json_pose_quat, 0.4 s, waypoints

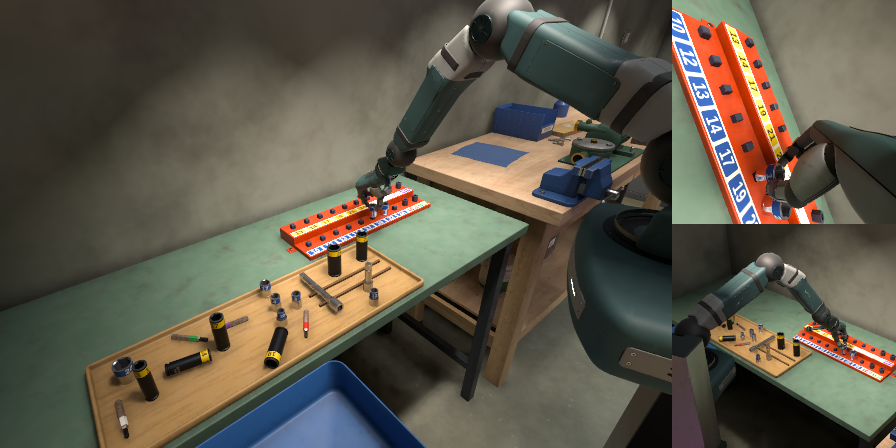R 634 -350 64, -5 -34 -94, 99 -12 -1, 11, tips 15 29 124, 16 65 125, 7 45 63. Base. Camera 239 556 554, 44 -75 -49, -87 -49 -3
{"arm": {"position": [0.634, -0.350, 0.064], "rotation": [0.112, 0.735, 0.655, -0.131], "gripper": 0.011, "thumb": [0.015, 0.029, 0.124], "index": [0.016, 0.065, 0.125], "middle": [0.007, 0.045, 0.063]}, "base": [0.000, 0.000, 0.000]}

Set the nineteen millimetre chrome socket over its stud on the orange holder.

{"arm": {"position": [0.634, -0.349, 0.059], "rotation": [0.112, 0.735, 0.656, -0.130], "gripper": 0.000, "thumb": [0.015, 0.037, 0.122], "index": [0.017, 0.056, 0.123]}}
